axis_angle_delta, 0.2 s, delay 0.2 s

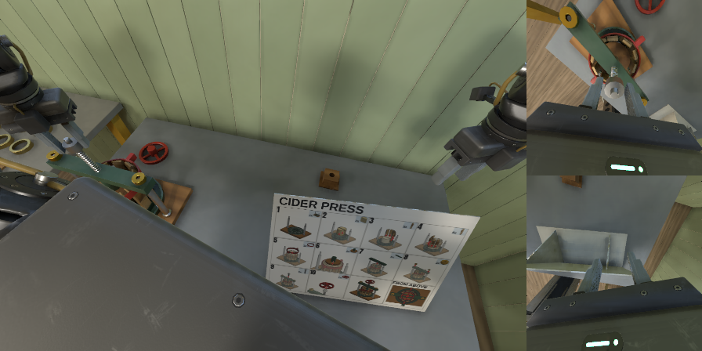R 520 -181 313, 0 -1 -100, 63 -78 0, 46. L 213 577 311, 1 1 -100, 75 -66 0, 39. Base. Camera 114 34 683, 50 27 -82, 47 -88 0

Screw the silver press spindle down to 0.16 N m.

right position: 0.0 0.0 0.0
left position: 0.0 0.1 0.0; rotation: -0.04 0.00 1.00 0.7; gripper: 0.0
base: 0.0 0.0 0.0
